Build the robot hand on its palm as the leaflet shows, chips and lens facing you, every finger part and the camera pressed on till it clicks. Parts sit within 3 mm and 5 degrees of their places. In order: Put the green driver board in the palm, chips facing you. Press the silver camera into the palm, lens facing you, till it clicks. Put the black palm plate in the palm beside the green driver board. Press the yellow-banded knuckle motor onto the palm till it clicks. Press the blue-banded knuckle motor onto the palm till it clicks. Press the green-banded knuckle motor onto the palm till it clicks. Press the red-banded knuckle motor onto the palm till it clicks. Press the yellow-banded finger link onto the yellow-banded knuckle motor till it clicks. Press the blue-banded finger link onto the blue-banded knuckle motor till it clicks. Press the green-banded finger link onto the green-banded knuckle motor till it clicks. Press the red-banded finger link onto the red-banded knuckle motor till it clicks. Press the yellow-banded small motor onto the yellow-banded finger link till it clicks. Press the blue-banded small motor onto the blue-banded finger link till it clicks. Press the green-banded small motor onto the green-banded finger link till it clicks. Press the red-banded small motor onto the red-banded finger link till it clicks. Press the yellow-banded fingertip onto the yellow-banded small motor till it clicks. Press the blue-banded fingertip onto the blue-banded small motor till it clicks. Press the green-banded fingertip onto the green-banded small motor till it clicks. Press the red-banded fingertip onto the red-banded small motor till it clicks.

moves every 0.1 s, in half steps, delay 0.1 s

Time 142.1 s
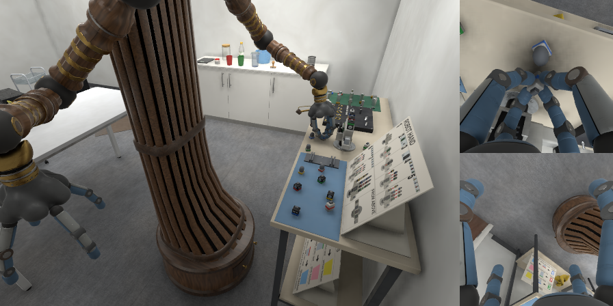C534 R395617340500600500543500590196t500390679i609500679m500609679r391500679e358563436 L616660520519596481446526580022t500520679i517500679m500478679r485500679e544558613

L497482500
L500464500500502500500t500481489m499528483
L503440500500504500500i473500482
L506420498501508502500
L519408496504520502500t500479487i472499480m499530481r530500479
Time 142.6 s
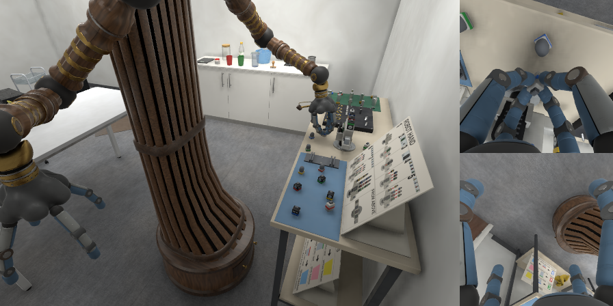C534 R395617340500600500543500590196t500390679i609500679m500609679r391500679e358563436 L616652520519596481447527581020t500519678i516500678m501479678r485500678e545554615

L531406491507536502500t500477485i468499477m499533478r534500475e572416508
L542410489507546502500t500474483i465499474m499536475r537500472e582406498
L548416487505550504500t500473482i463499472m499538473r539500470
L550424487506554505500
L552430489505558504500
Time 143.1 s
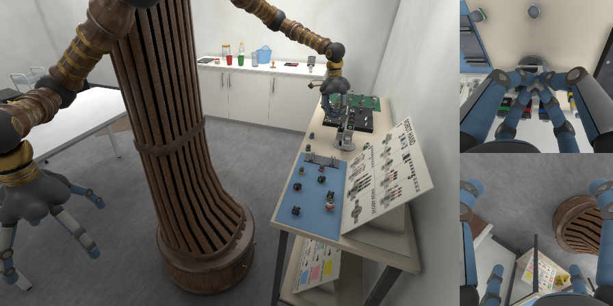C534 R395617340500600500543500590196t500390679i609500679m500609679r391500679e358563436 L625627518511598481477521595020t500519678i516500678m501479678r486500678e562533616

L556436488502562503500
L554446489501562504500
L549462488500556503500
L540480490500546503500
L524500495498530501500
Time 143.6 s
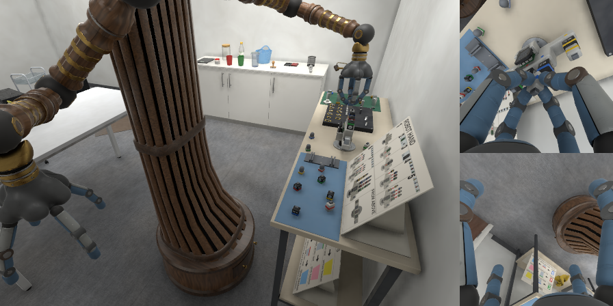C534 R395617340500600500543500590196t500390679i609500679m500609679r391500679e358563436 L639612515497598481531519593020t500519678i516500678m501479678r486500678e579518607

L509514498500514500500e510502487
L501514502
Lt500475484i467499476m499535476r536501474
L497498500t500481488i474499483m499528483r528501481
hold
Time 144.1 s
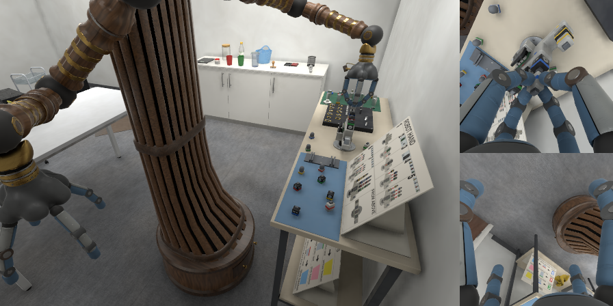C534 R395617340500600500543500590196t500390679i609500679m500609679r391500679e358563436 L643614514493598482544519588020t500519678i516500678m501479678r486500678e582518603

hold
hold
L498508501496498495500
L501518502495498494500
L500518503t500479487i472499481m498530481r530501479
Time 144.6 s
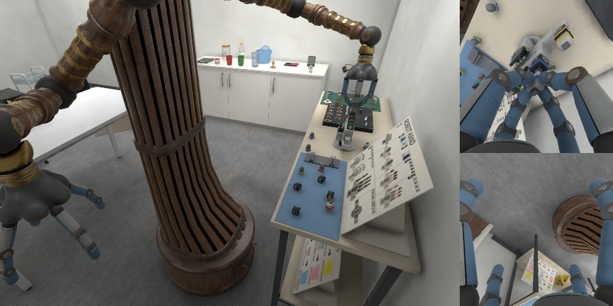C534 R395617340500600500543500590196t500390679i609500679m500609679r391500679e358563436 L643615514495598481544519588020t500519678i516500678m501479678r485500678e581519604

L498516501499500498500t500480488i474499483m498528483r528501481
L497518500
L497518500
L497518500
L497522500t500478486i471500480m499532480r532501477
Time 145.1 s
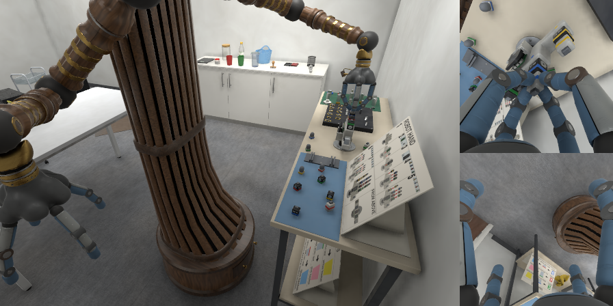C534 R395617340500600500543500590196t500390679i609500679m500609679r391500679e358563436 L643620514497598480544520588020t500519678i516500678m500479678r485500678e580522604

Lt500476484i466500475m500536475r536500473
Lt500474483i463500472m500539473r539501470
L497506500m500539472e503498498
L497496500t500474483e503490500
L497494500
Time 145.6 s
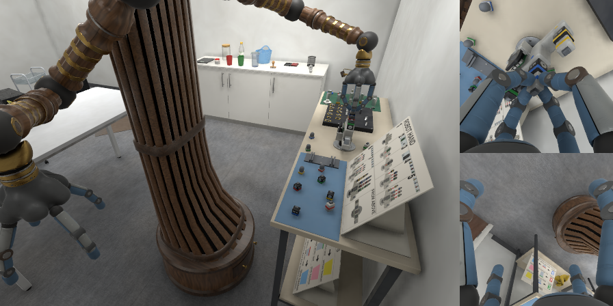C534 R395618340500600500543500590196t500390679i609500679m500609679r391500679e358563436 L643620514497598480544520588020t500518678i516500678m501479678r486499678e580522604

L497494500
hold
hold
Lt500486492i480500488m500521488r521500487
L497496500t500499500i499500500m500501500r501500500
Lt500501500i501500500m500499500r499500500
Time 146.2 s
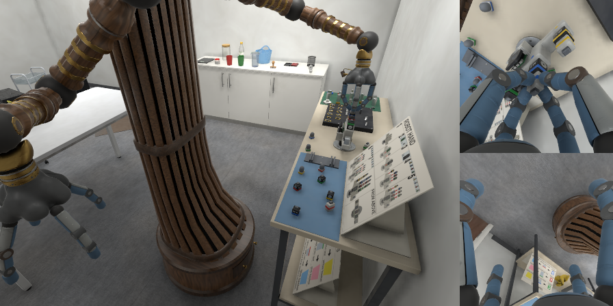C534 R395617340500600500543500590196t500390679i609500679m500609679r391500679e358563436 L643620514496598480544520588021t500519678i517500678m501479678r485500679e580522604

Lt500501499i501500499m500499499r499500499
Lt500501499i501500499m500499499r499500499
Lt500502499i502500499m500498499r498500499
Lt500505500i507500500m500495500r491500500
Lt500505500r491500500
